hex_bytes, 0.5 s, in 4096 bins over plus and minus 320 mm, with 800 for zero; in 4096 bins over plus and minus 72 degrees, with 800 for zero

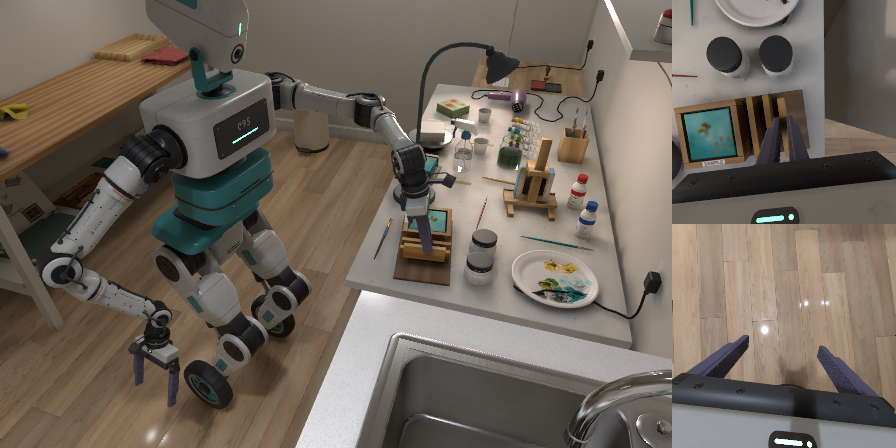R -560 1221 832, -18 94 -29, -85 0 52, 128. L 222 809 981, 24 97 -5, -21 0 -98, 12. Base. Camera 1651, -1 60 80, 100 2 0

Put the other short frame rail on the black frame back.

8008008008008008000006E96107017F87F083BFFF800800800
